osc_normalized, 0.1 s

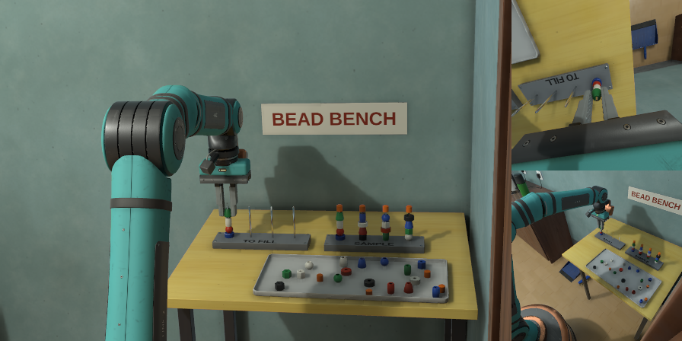R 794 -235 82, 0 0 -100, 31 95 0, 17. Camera -1025 -99 757, 95 -11 -30, -13 -99 -5

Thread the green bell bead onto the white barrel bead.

[0.000, 0.000, 0.000, 0.000, 0.000, 0.000, 0.78]
